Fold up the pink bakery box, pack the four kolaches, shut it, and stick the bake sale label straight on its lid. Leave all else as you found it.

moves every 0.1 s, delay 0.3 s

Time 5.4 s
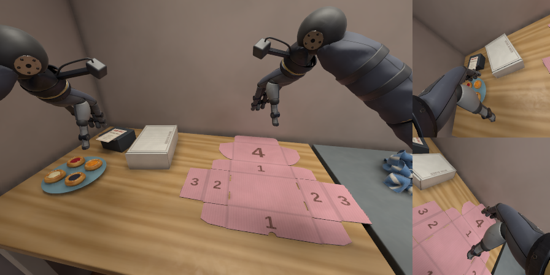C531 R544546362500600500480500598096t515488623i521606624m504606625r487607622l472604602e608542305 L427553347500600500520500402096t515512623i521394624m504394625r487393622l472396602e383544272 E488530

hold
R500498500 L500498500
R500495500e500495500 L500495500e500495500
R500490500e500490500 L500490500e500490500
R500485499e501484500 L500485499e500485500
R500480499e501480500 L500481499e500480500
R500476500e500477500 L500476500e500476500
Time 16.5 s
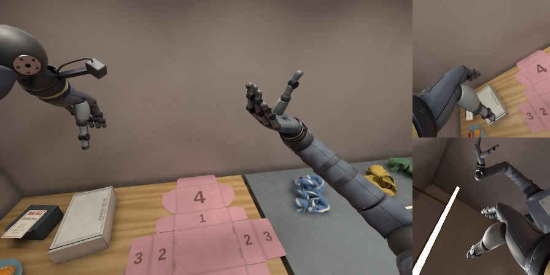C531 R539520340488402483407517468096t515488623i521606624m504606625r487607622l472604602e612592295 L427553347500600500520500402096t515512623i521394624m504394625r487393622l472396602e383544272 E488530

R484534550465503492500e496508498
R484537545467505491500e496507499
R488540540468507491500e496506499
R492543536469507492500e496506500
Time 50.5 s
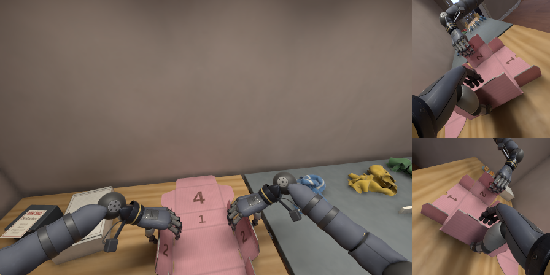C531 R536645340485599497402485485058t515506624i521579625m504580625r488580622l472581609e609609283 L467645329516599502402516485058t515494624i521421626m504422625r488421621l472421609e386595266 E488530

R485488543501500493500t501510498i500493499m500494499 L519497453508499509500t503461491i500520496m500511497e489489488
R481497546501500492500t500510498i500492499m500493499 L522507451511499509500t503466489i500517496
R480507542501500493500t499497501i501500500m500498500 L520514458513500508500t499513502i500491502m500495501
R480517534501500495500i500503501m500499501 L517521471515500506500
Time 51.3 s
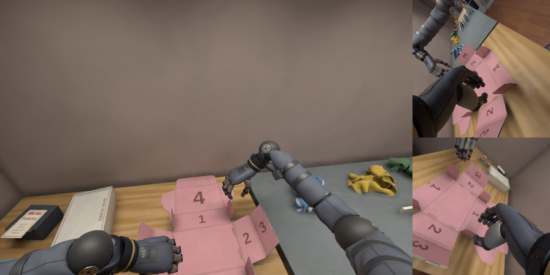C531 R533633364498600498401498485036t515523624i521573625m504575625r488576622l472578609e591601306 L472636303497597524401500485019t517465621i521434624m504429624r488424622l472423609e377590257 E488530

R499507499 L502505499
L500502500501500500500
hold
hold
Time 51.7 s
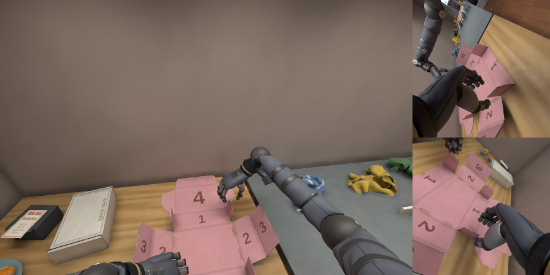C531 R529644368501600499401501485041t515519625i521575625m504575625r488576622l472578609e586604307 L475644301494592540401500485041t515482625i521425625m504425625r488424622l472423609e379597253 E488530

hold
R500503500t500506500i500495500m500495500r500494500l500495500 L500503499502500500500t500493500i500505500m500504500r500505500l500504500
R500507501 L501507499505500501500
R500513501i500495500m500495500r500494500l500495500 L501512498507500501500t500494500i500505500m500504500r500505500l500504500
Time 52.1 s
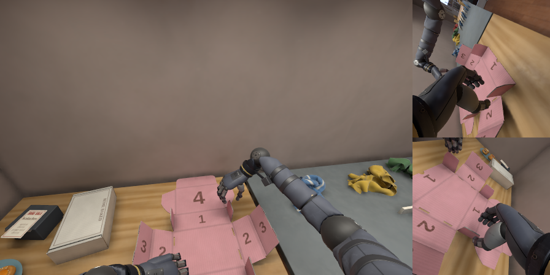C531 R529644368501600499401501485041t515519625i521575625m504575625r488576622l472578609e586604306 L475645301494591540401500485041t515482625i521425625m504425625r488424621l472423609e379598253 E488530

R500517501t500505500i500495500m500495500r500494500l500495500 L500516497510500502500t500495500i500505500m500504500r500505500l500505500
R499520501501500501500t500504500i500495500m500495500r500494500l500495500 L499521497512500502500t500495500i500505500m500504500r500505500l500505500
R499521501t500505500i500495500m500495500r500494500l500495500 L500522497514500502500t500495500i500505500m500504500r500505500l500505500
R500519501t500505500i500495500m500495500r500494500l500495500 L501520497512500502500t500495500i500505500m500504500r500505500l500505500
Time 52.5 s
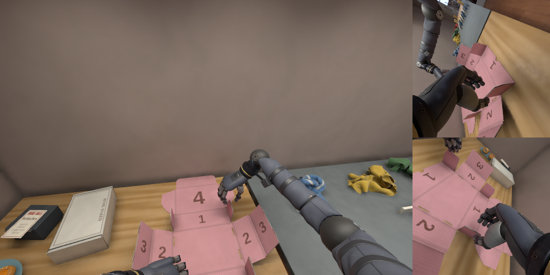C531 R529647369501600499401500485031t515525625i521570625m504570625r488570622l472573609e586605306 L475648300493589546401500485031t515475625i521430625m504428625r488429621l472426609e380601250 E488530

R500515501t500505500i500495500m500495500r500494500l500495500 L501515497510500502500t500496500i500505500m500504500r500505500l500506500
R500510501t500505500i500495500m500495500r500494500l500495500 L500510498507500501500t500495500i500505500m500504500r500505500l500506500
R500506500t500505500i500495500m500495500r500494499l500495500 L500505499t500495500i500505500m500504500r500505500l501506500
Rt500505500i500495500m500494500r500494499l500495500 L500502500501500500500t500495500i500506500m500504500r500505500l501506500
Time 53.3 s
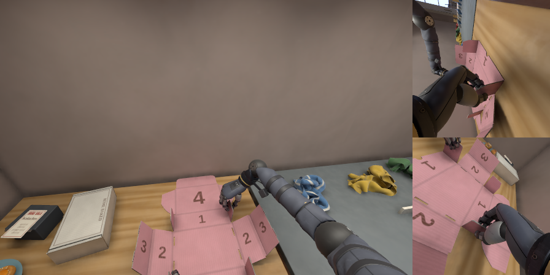C530 R529659370500600500401500485007t515536625i521558625m504557626r488555621l472560609e583608305 L475659299490575566401500485008t516464625i521443626m504438625r488441622l473440610e382611238 E488530

Rt502523490i499490495m501495496r500496498 Lt500500499m500506499
Rt505535481i498485491m501492494r501495498 Lm500505500r500500499
Rt505537479i498482491m501490494r501494497 Lt501483494i500509497m500502498r500501499l500502500
L500500499t504468486i499516493m500504496r500503499
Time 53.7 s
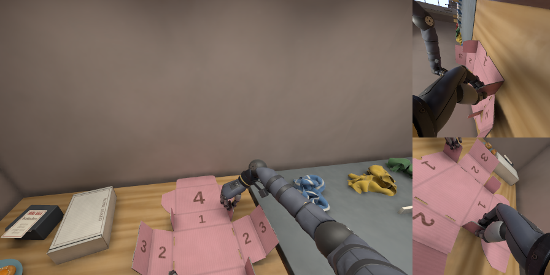C530 R529659370500600500401500485000t515538625i521553626m504553626r488553622l473554609e583608305 L475659300490574566401500485001t515461625i521446626m504444626r488447622l472447610e382611238 E488530

Rt506535480 Lt506460478i498521490m501507494r500504498
Lt505462479m501509495r501505498
R500500499501500500500t504535480 L500500500r501506497
R500499497505500501500 L500499502497500500500t505464480i497522489
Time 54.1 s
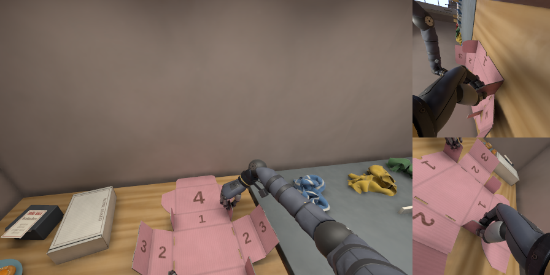C531 R528659370500600500401500484000t515541624i521553624m504553625r487553622l472551609e583608305 L475659299490574566401500485000t515460624i522447625m504447625r488448621l472449610e382611238 E488530

R501498495509501502500 L499497505492500499500
R502497492513501502500 L499495508488500498500
R502497490515500502500e529507477 L499495510485500498500
R502497488517500503500 L499494511483500497500
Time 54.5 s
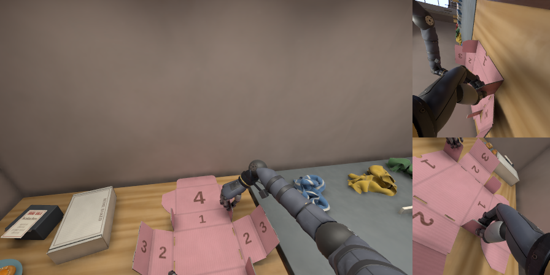C531 R529659370499600503401500484000t516541624i522553625m505553625r487553622l472551609e584609304 L475659300490576565401500485000t515459624i522447625m504447624r487448621l472449610e382610239 E488530

R502497487518500504500 L498494512482499497500e498476530
R502498486518500504500t504534481m500489495r501492496 L498496513481499497500t505463479m500507496r501505498e500476530
R501500486519500503500 L498497514481500497500
R501501486519500503500 L498499514481500497500
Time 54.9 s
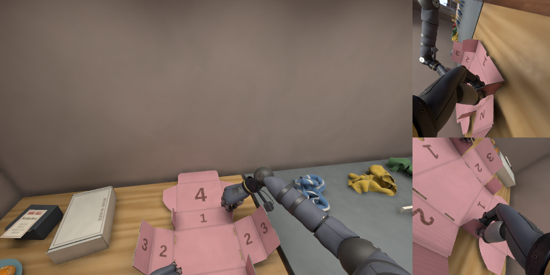C531 R529657366497597525401500484000t516541624i522553625m505553625r487553622l472551609e595612295 L475657303493588548401500485000t515459624i522448625m504447624r487448621l472449610e381603249 E488530

R501502486519500504500 L497500515481499497500
R501503487519500504500 L497502515480499497500
R501505487518500503500 L497504515480499497500
R501506487517500503500 L498505515481499497500
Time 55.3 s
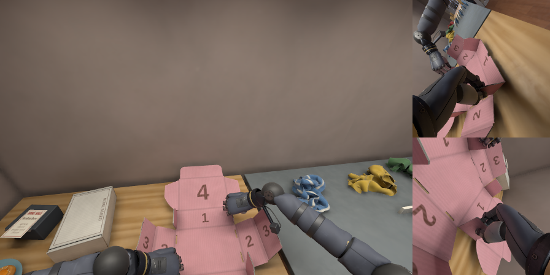C530 R530656362493586550401501485000t516541624i522553625m503553626r487553622l472551609e605614283 L474656307496597523401499486000t515460624i522448625m504447624r488448621l472449610e381594261 E488530

R502508488517500503500t503534481r502490496 L498506513483499497500
R502509489516500503500 L498508512484499497500
R501510490513500502500 L498508510485499498500
R501509494507500501500m502489493r503488494 L499508506491500499500m501506497r501506497
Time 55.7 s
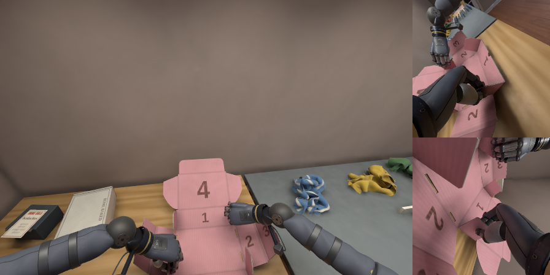C530 R530656358489572569401500485000t516541624i522553625m503553626r486554622l472551609e611615271 L473655312500600499401500485000t515459624i522448625m504447624r488448621l472449610e386591269 E488530

L500507502496500500500
R501507500500500500500
hold
hold
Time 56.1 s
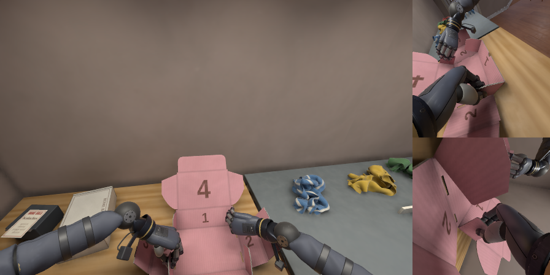C530 R531656355487554583401500485000t515541624i522553625m504553626r486554623l472551609e614616263 L473656316504597478401501485000t515459624i522448625m504447624r488448621l472449610e390593274 E488530

R502507496499501500500t503531484i497484492m500489494r502489495 L501507504499501501500t504466482i497520490m500505498r501505498
R503507492499502500500t503526488i497486494m500491495r502490495 L501508508499503501500t503470485i497518491m500504499
R504508490498503500500t502523490i496488495 L501510510500503500500t503474488i498516493m500503500r501504498
R504509490498503500500t501521491i496489495m499493496r501492496 L501511510500503500500t502476489i498515493m500503499
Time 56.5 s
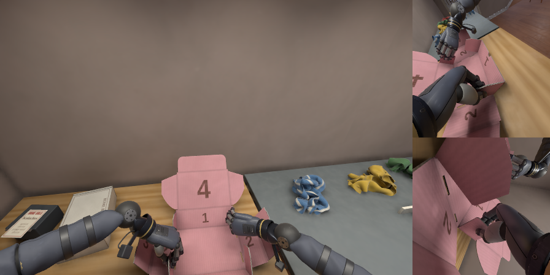C530 R531656355487553584401500485000t515541624i522553625m505553625r487554623l472551609e614616263 L473656316504597477401500485000t515459624i522448625m504447624r488448621l472449610e391593274 E488530

R504509490498503500500t502520492i500491496m499494497r501494497 L500512509t501478491i497514494
R504510490498503500500t503519492i500492497m500495497 L499513509500502501500t501480492i497513494m500503498
R503511490t504518493i500493497r501495497 L498514508t500481492
R502512491m501496498r500496498 L499513508t501481493i499512495
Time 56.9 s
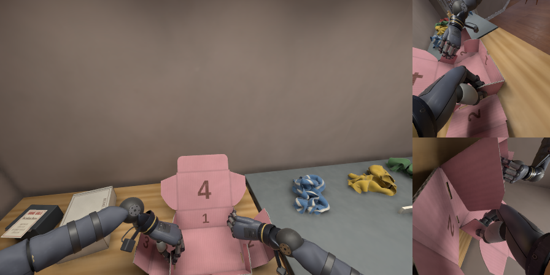C530 R532657351489553584401500488000t514540624i520552625m505552625r488552622l472551609e613618258 L473657319503597476401501489000t516459624i523448625m504446625r488446622l472449610e394594276 E488530

R502512491t505518493i500494497r500497498 L499514507t501482493
R502513491498501499500 L499514506m500502499r500505498
R502514492t507517494 Li499511496
R502514493r500498499 L499507501i499510496
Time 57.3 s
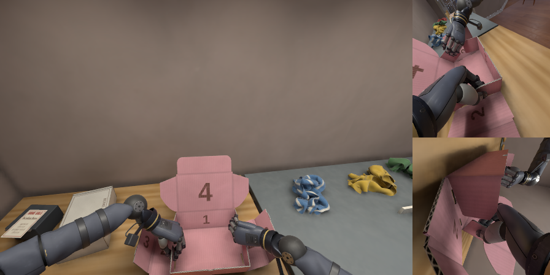C530 R533658348491553584401500490000t512539624i521552625m504552624r488552621l472551609e614619253 L473660323502597475400500491000t516460624i522448625m504446625r488446621l472449610e398596278 E488530

R502515495 Lt501482493
R501515498t508517494
R501514501
R502514502
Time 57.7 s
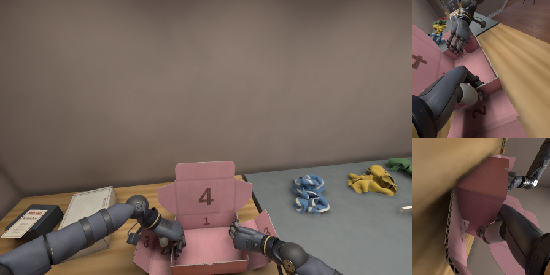C530 R534661344492553585400500491000t512539624i521553625m505552625r488552620l472551609e613619250 L473662325503597475400500491000t516460625i521448625m504446625r488446621l472449610e399597279 E488530

hold
Rt504517493r500500501
Lt500483494r501505497
hold
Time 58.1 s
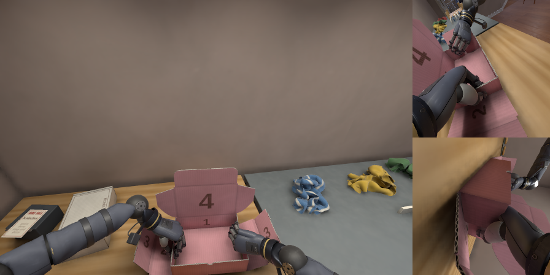C530 R533663344492553584400500491000t513540624i521553625m505553625r488552620l472551609e613620250 L473662325502597476400500491000t515460625i520448625m504446625r488447621l472449610e400597280 E488530

hold
Rt504516494i499492497r500498499 L500501502500500500500
hold
Lr500503498
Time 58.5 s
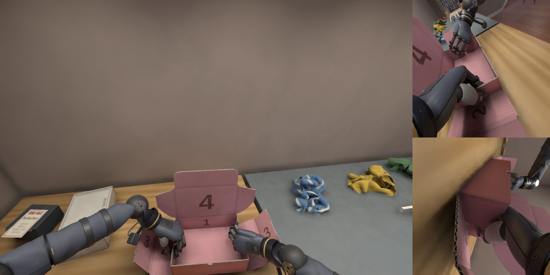C530 R533663344492554583400500491000t513541624i521554625m505553625r487553622l472551609e613620250 L473662325503597476400500491000t515460625i520448625m504446625r488447621l472449610e400597280 E488530

hold
L500501502
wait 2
L501501502
hold
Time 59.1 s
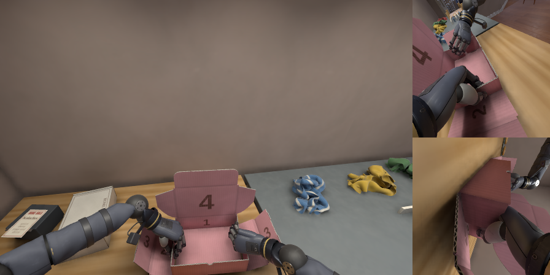C530 R533663344492555583400500491000t513541623i520554625m505553625r487553621l472551609e613620250 L473662325503597476400500491000t515460625i520448625m504446625r488447620l472449610e399597280 E488530

L501502501t500490497i500506498m500501500r500502499
L500504501t500499500i500501500m500501500r500501500
L499506500t500501500i500499500m500499500r500499500l500498500
L500505500500500501500t500502500i500497500m500497500r500497500l500497500
Lt500503500i500496500m500495500r500495500l500496500
Lt500507499i500492500m500492500r500492500l499491500
Lt500514499i500485500m500486500r500487501l500482500
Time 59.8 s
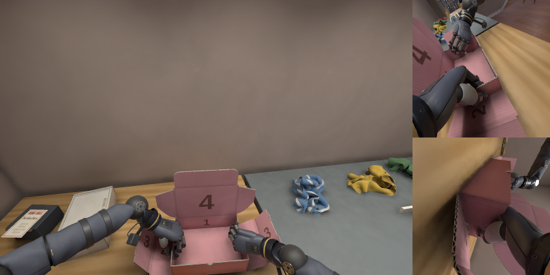C530 R533663344492555583400500491000t513541623i520554625m505553625r487553621l472551609e613620250 L473662325503597476400501491001t515462625i521447626m504446625r488447621l472449610e399597279 E488530

Lt500520499i500482500m500479500r500484501l500477500
Lt500523500i500477500m500477500r500480501l501477500
Li500483500m500485500l500483500
Lr500488500l501491499
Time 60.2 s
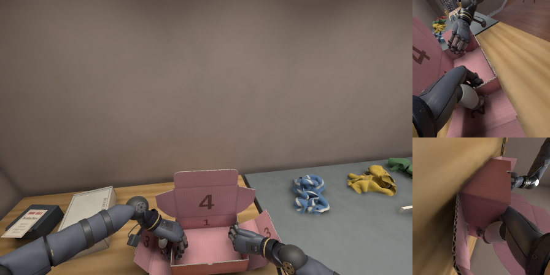C530 R533663344492555583400500491000t513541623i520554625m505553625r487553621l472551609e613620250 L473663325502597476400500491023t515472624i521435626m504434625r488435621l472434610e399597279 E488530

Lr500494500l501496499
hold
Ll500499500
hold
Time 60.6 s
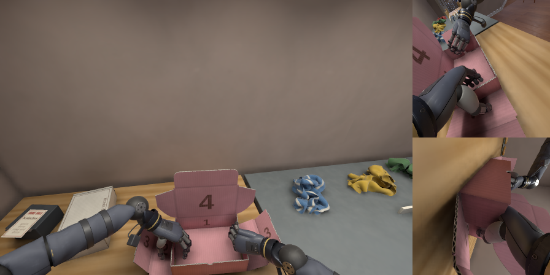C530 R533663344492555583400500491000t513541623i520554625m505553625r487553621l472551609e613620250 L473663325502597476400500491061t515491625i521415626m504415625r487416622l473413610e399597279 E488530

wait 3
L500498502
L500491502
L500482502
L500472501501500500500
L497464502503500499500
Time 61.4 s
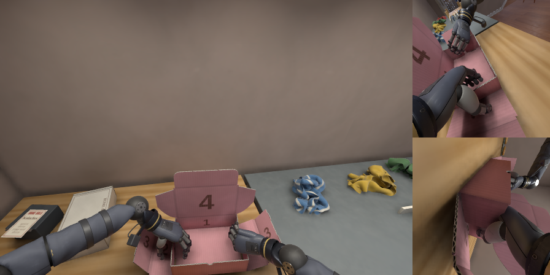C530 R533663344492555583400500491000t513541623i520554625m505553625r487553621l472551609e613620250 L473663325502597476400500491062t515492625i521415626m504415625r487414622l473412609e399597279 E488530

L492456505508500497500e479478493
L484457506513500496500
L476464506516498495500
L466477504514495494500
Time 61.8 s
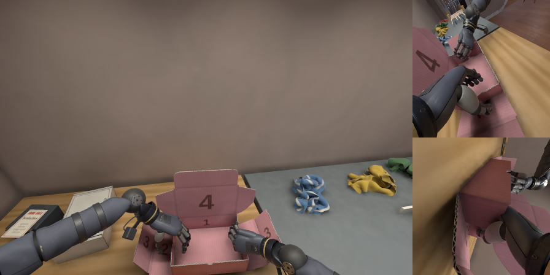C530 R533663344492555583400500491000t513541623i520554625m505553625r487553621l472551609e613620250 L473653325502597478400500491062t515492625i521415626m504415625r487414622l473412609e395592279 E488530

L454491501510490492500
L446501499507486491500
L443506498505485491500
L447511498504486492500e480497455
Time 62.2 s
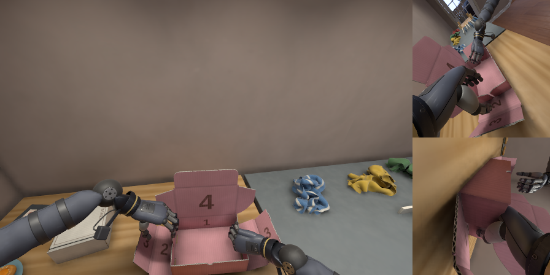C530 R533663344492555583400500491000t513541623i520554625m505553625r487553621l472551609e613620250 L463635327510600500401510489062t515492625i521415626m504415625r487414622l473412609e383586269 E488530

L455519498503487493500
L467526500502490495500
L483530501
L496526502
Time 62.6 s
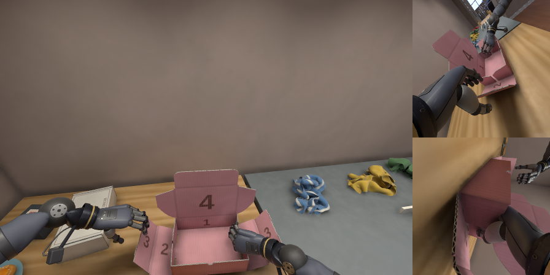C530 R534663344492555583400500491000t513541623i520554625m505553625r487553621l472551609e614620251 L443636327521597511407523472062t515492625i521415626m504415625r487414622l473412609e371586248 E488530

L502518502
L501509502
L500504501
hold
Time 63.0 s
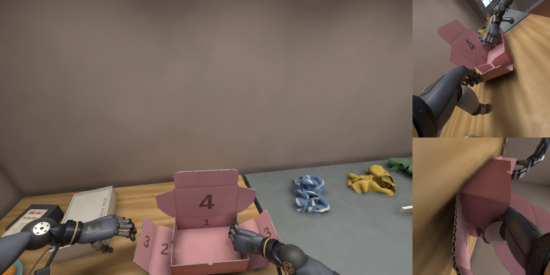C530 R534663344492555583400500491000t513541623i520554625m505553625r487553621l472551609e614620250 L431646326525595516412530463062t515492625i521415626m504415625r487414622l473412609e371589241 E488530

hold
hold
hold
hold
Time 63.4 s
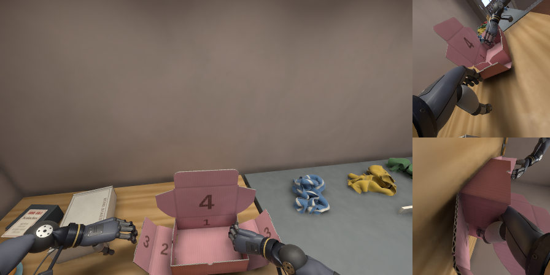C530 R533663344492555583400500491000t513541623i520554625m505553625r487553621l472551609e613620250 L431650326525595516412529463062t515492625i521415626m504415625r487414622l473412609e371590241 E488530

L501501503
L501501504
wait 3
Rt504519492i500490496r501498499 L501507501
Rt506530485i499483493m500491496r501496499 L502514502
